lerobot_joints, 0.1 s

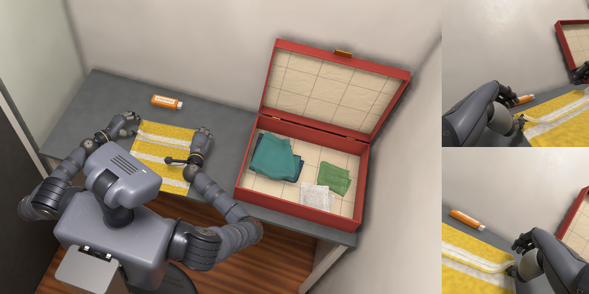R joints 39 24 -69 97 -33 -56 89, 625 -24 40, 67 17 -72, 73 1 68, 31, tips 15 24 125, 21 70 125, 4 70 126, -12 71 122, -27 72 110. L joints 3 36 -11 97 114 -14 -56, 589 234 46, 60 -56 -57, -69 -1 -72, 32, tips 15 -24 124, 21 -70 126, 4 -70 125, -13 -70 122, -28 -72 109. Torso joints 654. Base. Camera -316 -332 1484, 54 12 -83, 31 -95 7
{"right_j1.pos": 38.6, "right_j2.pos": 24.4, "right_j3.pos": -68.6, "right_j4.pos": 97.1, "right_j5.pos": -33.1, "right_j6.pos": -55.5, "right_j7.pos": 89.1, "right_grip.pos": 33, "right_thumb_x.pos": 15.0, "right_thumb_y.pos": 23.7, "right_thumb_z.pos": 124.6, "right_index_x.pos": 21.0, "right_index_y.pos": 70.1, "right_index_z.pos": 125.4, "right_middle_x.pos": 3.9, "right_middle_y.pos": 70.2, "right_middle_z.pos": 125.6, "right_ring_x.pos": -12.4, "right_ring_y.pos": 70.7, "right_ring_z.pos": 121.7, "right_little_x.pos": -27.2, "right_little_y.pos": 72.2, "right_little_z.pos": 109.6, "left_j1.pos": 2.6, "left_j2.pos": 35.6, "left_j3.pos": -11.2, "left_j4.pos": 96.7, "left_j5.pos": 114.2, "left_j6.pos": -13.7, "left_j7.pos": -55.7, "left_grip.pos": 33, "left_thumb_x.pos": 14.8, "left_thumb_y.pos": -23.5, "left_thumb_z.pos": 124.1, "left_index_x.pos": 20.8, "left_index_y.pos": -70.3, "left_index_z.pos": 125.7, "left_middle_x.pos": 4.3, "left_middle_y.pos": -70.1, "left_middle_z.pos": 124.9, "left_ring_x.pos": -12.6, "left_ring_y.pos": -70.3, "left_ring_z.pos": 121.5, "left_little_x.pos": -27.9, "left_little_y.pos": -72.0, "left_little_z.pos": 109.3, "t1.pos": 653.6, "forward.pos": 0.0, "left.pos": 0.0, "turn_left.pos": 0.0}

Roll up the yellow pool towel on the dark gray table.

{"right_j1.pos": 38.5, "right_j2.pos": 24.4, "right_j3.pos": -68.6, "right_j4.pos": 97.1, "right_j5.pos": -33.1, "right_j6.pos": -55.5, "right_j7.pos": 89.2, "right_grip.pos": 33, "right_thumb_x.pos": 15.0, "right_thumb_y.pos": 23.9, "right_thumb_z.pos": 124.5, "right_index_x.pos": 21.0, "right_index_y.pos": 70.2, "right_index_z.pos": 125.7, "right_middle_x.pos": 3.8, "right_middle_y.pos": 70.4, "right_middle_z.pos": 125.7, "right_ring_x.pos": -12.4, "right_ring_y.pos": 70.8, "right_ring_z.pos": 121.3, "right_little_x.pos": -27.5, "right_little_y.pos": 71.8, "right_little_z.pos": 109.2, "left_j1.pos": 1.7, "left_j2.pos": 31.1, "left_j3.pos": -6.5, "left_j4.pos": 96.7, "left_j5.pos": 104.8, "left_j6.pos": -18.2, "left_j7.pos": -50.0, "left_grip.pos": 33, "left_thumb_x.pos": 14.5, "left_thumb_y.pos": -22.8, "left_thumb_z.pos": 124.1, "left_index_x.pos": 20.8, "left_index_y.pos": -70.2, "left_index_z.pos": 125.7, "left_middle_x.pos": 4.4, "left_middle_y.pos": -70.0, "left_middle_z.pos": 124.6, "left_ring_x.pos": -12.5, "left_ring_y.pos": -69.4, "left_ring_z.pos": 121.1, "left_little_x.pos": -27.8, "left_little_y.pos": -72.1, "left_little_z.pos": 109.2, "t1.pos": 654.0, "forward.pos": -0.1, "left.pos": 0.0, "turn_left.pos": 0.0}
